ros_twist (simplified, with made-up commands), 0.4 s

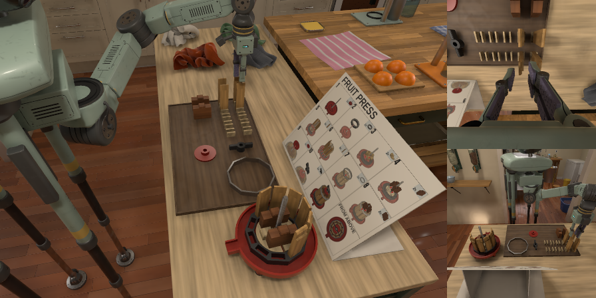R 734 85 168, 0 0 -100, 26 97 0, 26. Base. Camera 301 -699 702, 30 64 -71, 91 -42 0

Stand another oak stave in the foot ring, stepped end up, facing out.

twist: {linear: {x: 0.006, y: -0.003, z: -0.083}, angular: {x: 0.00, y: 0.00, z: 0.00}}
gripper: {position: 0.026}
cmd_vel: {linear: {x: 0.000, y: 0.000}, angular: {z: 0.000}}
